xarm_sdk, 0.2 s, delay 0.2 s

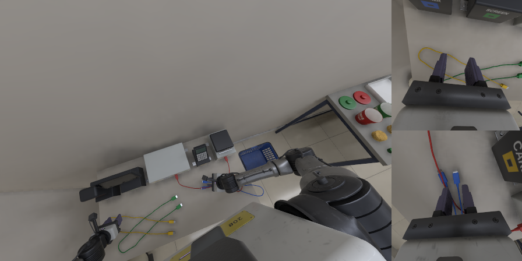R 162 -106 70, 23 38 -89, 86 -51 0, 24. L 240 432 130, 41 -9 -91, -21 -98 0, 40. Camera 209 -26 926, 32 -17 -93, -47 -88 0
right.set_servo_cartesian([161.5, -106.0, 70.0, 180.0, -26.6, 59.4])
right.set_gripper_position(214)
left.set_servo_cartesian([240.0, 431.8, 129.9, 179.8, -24.8, -11.8])
left.set_gripper_position(364)

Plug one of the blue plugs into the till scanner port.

right.set_servo_cartesian([160.5, -108.4, 69.0, 179.9, -26.5, 60.1])
left.set_servo_cartesian([240.2, 432.0, 130.0, 179.8, -24.8, -11.8])
